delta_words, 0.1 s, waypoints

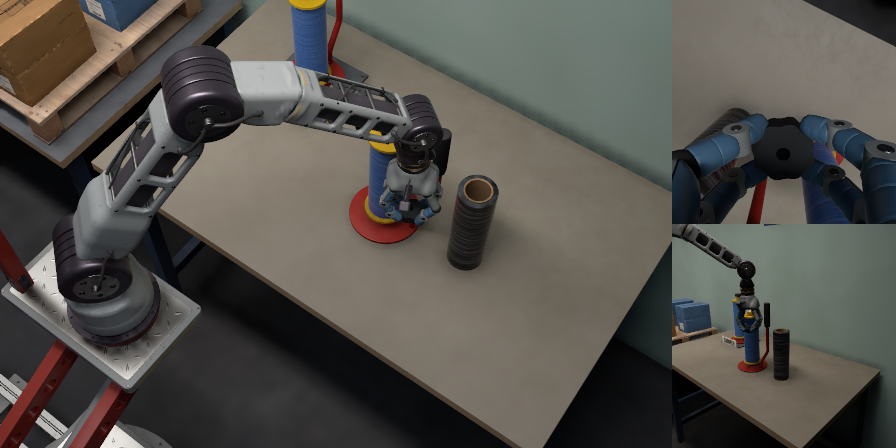R 119 1389 918, 2 100 -1, -98 2 20, 22, tips 20 -18 146, 18 20 146, -18 18 146, -18 -20 146. Camera 2403, -1 84 54, 100 2 0

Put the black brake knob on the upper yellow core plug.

R left 32 up 93 away 74 tipaway 1 ccw 13 close 15t498526487i502463480m502464480r502537481
